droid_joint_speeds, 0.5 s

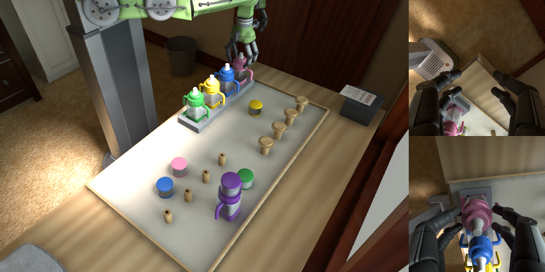R joints -59 20 53 19 143 113 -154, 355 263 132, 0 0 -100, 100 -6 0, 57, tips 18 -37 147, 18 36 147, -18 36 147, -18 -36 147. L joints 57 -33 72 73 122 145 -69, 264 482 158, 0 -1 -100, 69 72 0, 57, tips 18 37 147, 18 -36 147, -18 -37 146, -18 37 147. Torso joints 736. Base. Camera 883 -626 760, -43 54 -72, 78 62 0

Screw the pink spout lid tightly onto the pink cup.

[0.00, 0.00, 0.00, 0.00, 0.00, 0.00, 0.00, 0.78, 0.000, 0.027, -0.005, 0.000, -0.033, -0.005, 0.000, -0.031, -0.005, 0.000, 0.034, -0.005, 0.00, 0.00, 0.00, 0.00, 0.00, 0.00, 0.00, 0.55, 0.000, 0.000, 0.000, 0.000, 0.000, 0.000, 0.000, 0.000, 0.000, 0.000, 0.000, 0.000, 0.000, 0.000, 0.000, 0.000]
